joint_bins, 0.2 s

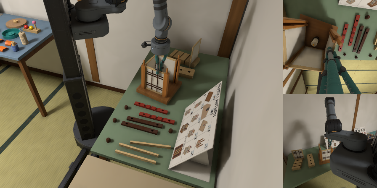R joints 3 53 47 120 -3 15 -75, 395 -268 207, 0 1 -100, 24 -97 -1, 11. Torso joints 914. Base. Camera 46 -1245 999, 18 70 -69, 97 -24 0

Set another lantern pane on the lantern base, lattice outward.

128 128 127 129 128 129 128 0 128 128 128 128
